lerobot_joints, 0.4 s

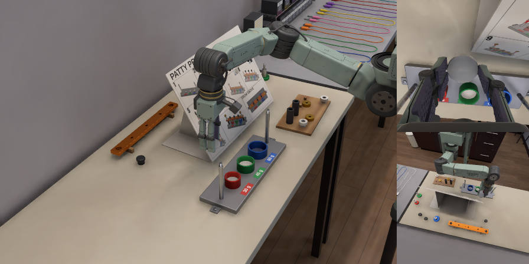R joints 2 108 -81 87 -73 99 -99, 620 377 964, 1 1 -100, 10 -99 -1, 49. Torso joints 607. Base. Camera 51 1339 1756, 44 -70 -56, -86 -51 -4
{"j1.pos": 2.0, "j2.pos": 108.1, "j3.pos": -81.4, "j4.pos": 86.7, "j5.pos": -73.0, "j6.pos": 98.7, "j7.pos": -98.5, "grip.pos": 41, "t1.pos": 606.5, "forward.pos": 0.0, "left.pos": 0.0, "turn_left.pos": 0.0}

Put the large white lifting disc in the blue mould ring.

{"j1.pos": 14.9, "j2.pos": 107.8, "j3.pos": -75.0, "j4.pos": 108.3, "j5.pos": -68.1, "j6.pos": 97.8, "j7.pos": -91.5, "grip.pos": 38, "t1.pos": 606.5, "forward.pos": -0.1, "left.pos": 0.1, "turn_left.pos": 0.0}
